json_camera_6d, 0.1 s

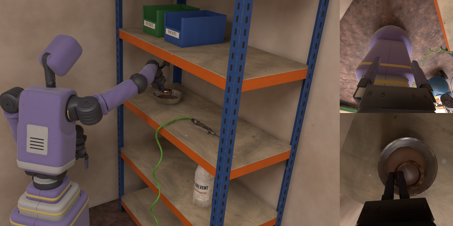R -43 -124 1871, 23 55 80, 89 22 -40, 9. L -431 246 1726, -5 91 41, 97 13 -18, 68. Camera 1526, 4 -91 -41
{"right": {"position": [-0.043, -0.124, 1.871], "rotation": [0.402, -0.806, 0.434, 0.887, 0.224, -0.405], "gripper": 0.009}, "left": {"position": [-0.431, 0.246, 1.726], "rotation": [0.221, -0.390, 0.894, 0.974, 0.133, -0.183], "gripper": 0.068}}

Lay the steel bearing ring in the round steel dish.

{"right": {"position": [-0.043, -0.124, 1.871], "rotation": [0.402, -0.805, 0.436, 0.887, 0.224, -0.404], "gripper": 0.006}, "left": {"position": [-0.431, 0.246, 1.726], "rotation": [0.221, -0.390, 0.894, 0.974, 0.132, -0.183], "gripper": 0.068}}
